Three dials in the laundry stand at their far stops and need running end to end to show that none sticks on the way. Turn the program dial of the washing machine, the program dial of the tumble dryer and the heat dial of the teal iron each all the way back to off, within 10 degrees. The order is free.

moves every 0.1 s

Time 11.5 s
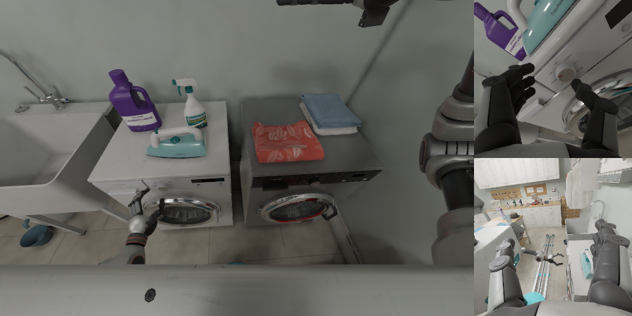C552 R523502332402507484484503599126t500425645i523574647m500574647r477574647e623566313 L415650321493512599562578495060t500540645i523462647m500462647r477462647e407617185 E500552

L504536499511500509500
L502526502508500505500
L501516503505500503500
L500507502
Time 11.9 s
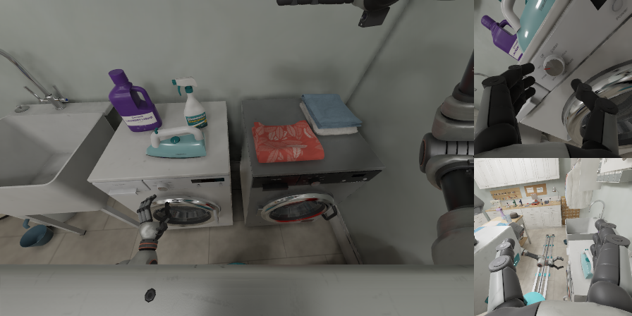C552 R523502332402507484484503599126t500425645i523574647m500574647r477574647e623566312 L416660322493500600556583504060t500540645i523462647m500462647r477462647e405621191 E500552

hold
hold
hold
L500500508
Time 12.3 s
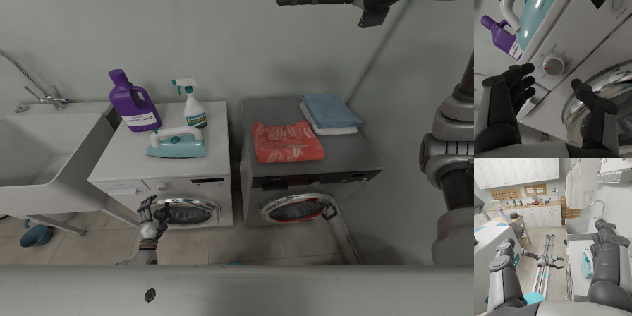C552 R523502332402507484484503599126t500425645i523574647m500574647r477574647e623566313 L415660322493500600556583504060t500540645i523462647m500462647r477462647e405621191 E500552

L500500517t500496500i500502500m500502500r500502500
L500500522t500498500i500501500m500501500r500501500
L500499524t500496500i500502500m500502500r500502500
L499499523t500500499i500501500m500501500r500501500
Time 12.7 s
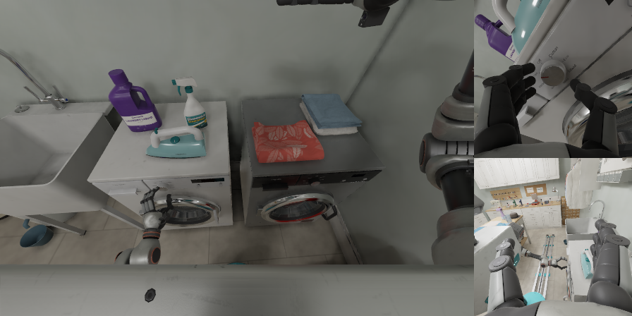C552 R523502332402507484484503599126t500425645i523574647m500574647r477574647e623566312 L415660332493500600556583504056t500537645i523463647m500463647r477463647e406625198 E500552

L499500519
L499500514t500501500
L499500509
L500500504
